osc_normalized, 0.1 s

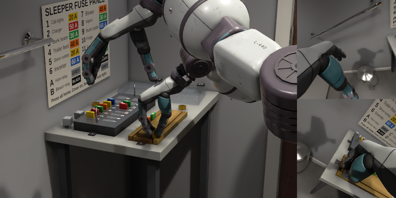R 600 -254 860, 0 0 -100, 92 -40 0, 2, tips 22 47 153, 34 70 154, 9 69 155. L 681 5 1100, 0 0 -100, -100 0 0, 119, tips 21 13 152, 30 -130 154, 6 -130 154. Base. Camera 625 1117 1408, 0 -95 -31, -100 1 -1

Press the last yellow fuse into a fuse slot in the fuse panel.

[0.005, -0.008, 0.053, 0.000, 0.000, 0.007, 1.00, 0.000, 0.000, 0.000, 0.000, 0.000, 0.000, 0.000, 0.000, 0.000, 0.000, 0.000, 0.000, 0.000, 0.000, 0.000, -1.00, 0.000, 0.000, 0.000, 0.000, 0.000, 0.000, 0.000, 0.000, 0.000, 0.000, 0.000, 0.000]
